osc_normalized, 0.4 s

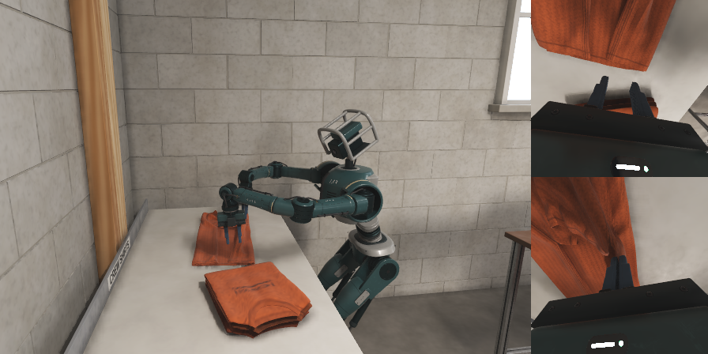R 511 -160 885, 6 0 -100, -100 5 -6, 2. L 588 210 915, -8 0 -100, -99 6 8, 38. Base. Camera 670 1663 1527, -14 -96 -23, -99 14 0

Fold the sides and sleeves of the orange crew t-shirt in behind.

[-0.173, 0.006, 0.042, 0.000, 0.000, 0.000, 1.00, 0.000, 0.000, 0.000, 0.000, 0.000, 0.000, 0.30, 0.000, 0.000, 0.000]
